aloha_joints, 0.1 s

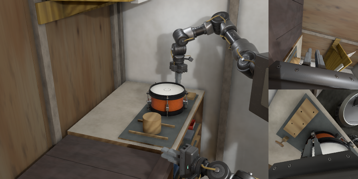R joints 36 117 -60 96 -66 19 66, 189 -732 145, 0 0 -100, -24 97 0, 8. L joints 45 24 -53 100 -17 -9 143, 618 -36 190, 51 -86 -2, 1 -1 100, 14. Torso joints 690. Camera 1016 764 821, -31 -87 -39, -94 35 -3
[0.785, 0.415, -0.929, 1.741, -0.292, -0.154, 2.487, 0.12, 0.623, 2.044, -1.054, 1.680, -1.158, 0.340, 1.145, 0.07, 0.690]

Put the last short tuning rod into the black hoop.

[0.785, 0.414, -0.929, 1.740, -0.291, -0.154, 2.487, 0.12, 0.620, 2.045, -1.051, 1.678, -1.160, 0.341, 1.144, 0.15, 0.690]
